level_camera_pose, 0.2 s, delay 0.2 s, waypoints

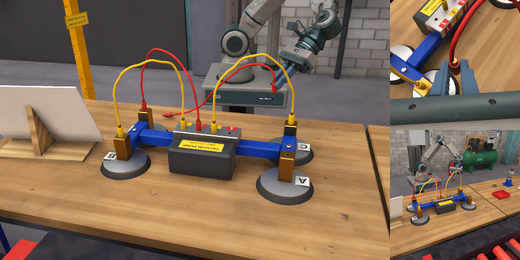R 224 412 997, -67 67 -32, -39 5 92, 15. Base. Camera 606, -2 49 87, 100 4 0
R556603499433567468461505592015 B500500500

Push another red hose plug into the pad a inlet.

R554607457430564467459502591000 B500500499
